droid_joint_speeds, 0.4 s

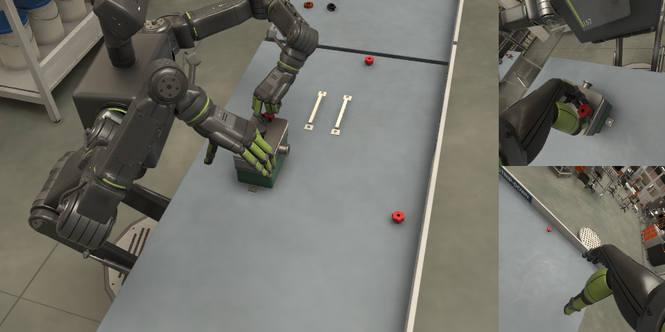R joints 138 69 -84 102 -83 105 -146, 379 -355 356, 0 0 -100, 100 0 0, 96, tips 15 -12 123, 21 106 124, 4 106 125, -13 107 122, -28 104 102. L joints 99 31 -86 96 133 -84 -67, 373 43 136, 0 1 -100, 69 73 1, 21, tips 19 -29 124, 24 -65 125, 5 -66 124, -10 -43 56, -22 -41 51. Torso joints 283. Base. Camera 565 -1064 1092, -16 68 -72, 98 16 -7

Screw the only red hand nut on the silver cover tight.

[0.00, 0.00, 0.00, 0.01, 0.00, 0.00, 0.01, 0.00, 0.000, 0.000, 0.000, 0.000, 0.000, 0.000, 0.000, 0.000, 0.000, 0.000, 0.000, 0.000, 0.000, 0.000, 0.000, 0.05, -0.64, -0.10, -0.57, 0.03, -1.09, -1.69, 0.95, -0.009, 0.001, 0.000, -0.002, 0.005, -0.002, 0.000, 0.000, 0.000, 0.000, 0.000, 0.000, 0.000, 0.000, 0.000, 0.001, 0.000, 0.000, 0.000]
